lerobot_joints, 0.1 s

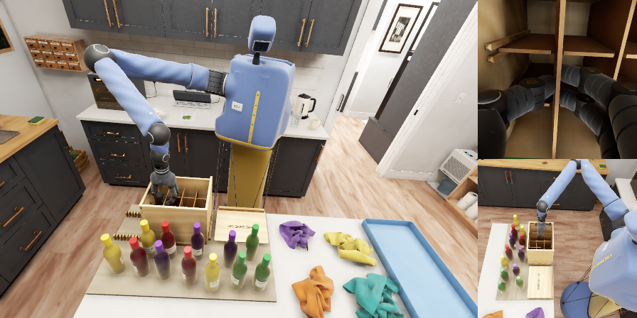R joints 111 38 -125 119 -63 3 58, 664 -203 206, 2 0 -100, -33 95 -1, 0, tips 0 -12 176, 15 10 177, -15 10 178. Torso joints 855. Base. Camera 1250 305 1016, -77 -22 -59, -34 94 9
{"j1.pos": 111.3, "j2.pos": 37.7, "j3.pos": -125.5, "j4.pos": 118.8, "j5.pos": -62.8, "j6.pos": 3.2, "j7.pos": 57.9, "grip.pos": 0, "thumb_x.pos": 0.0, "thumb_y.pos": -11.6, "thumb_z.pos": 175.9, "index_x.pos": 15.2, "index_y.pos": 9.8, "index_z.pos": 176.9, "middle_x.pos": -15.2, "middle_y.pos": 10.1, "middle_z.pos": 177.6, "t1.pos": 854.6, "forward.pos": 0.0, "left.pos": 0.0, "turn_left.pos": 0.0}

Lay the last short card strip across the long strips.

{"j1.pos": 109.2, "j2.pos": 36.4, "j3.pos": -125.7, "j4.pos": 118.7, "j5.pos": -63.5, "j6.pos": -0.4, "j7.pos": 58.9, "grip.pos": 0, "thumb_x.pos": 0.0, "thumb_y.pos": -1.1, "thumb_z.pos": 170.8, "index_x.pos": 15.2, "index_y.pos": 3.5, "index_z.pos": 174.6, "middle_x.pos": -15.2, "middle_y.pos": 2.9, "middle_z.pos": 175.0, "t1.pos": 855.5, "forward.pos": 0.0, "left.pos": 0.0, "turn_left.pos": 0.0}
